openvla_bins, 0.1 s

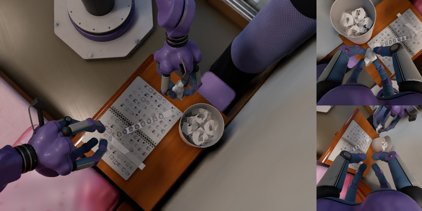R -164 80 791, 62 -17 77, 62 70 -35, 31, tips 0 -25 179, 25 0 179, 0 25 179, -25 0 179. L 66 -54 955, 8 66 74, -59 63 -50, 40, tips 0 31 178, 26 -1 177, 1 -29 177, -28 1 177. Camera 1050, -1 -16 -99

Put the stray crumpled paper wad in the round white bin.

128 128 128 128 128 128 40 128 128 128 128 128 128 128 128 128 128 128 128 131 131 113 129 126 128 32 128 128 128 128 128 128 127 128 128 128 128 128
